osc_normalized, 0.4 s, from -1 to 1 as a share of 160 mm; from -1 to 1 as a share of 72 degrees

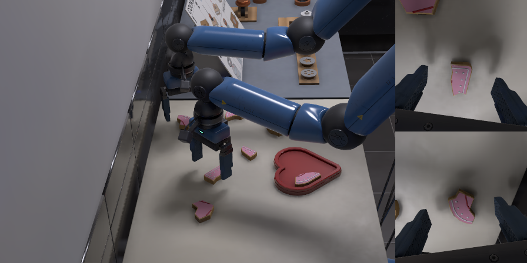R 634 -216 47, 0 0 -100, 93 36 0, 94. L 548 23 48, 0 0 -100, 72 -70 0, 94. Base. Camera 421 1297 1014, 10 -82 -56, -100 -8 -6

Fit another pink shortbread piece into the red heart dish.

[0.023, -0.063, -0.136, 0.000, 0.000, 0.000, -0.10, 0.000, 0.000, 0.000, 0.000, 0.000, 0.000, -1.00, 0.000, 0.000, 0.000]
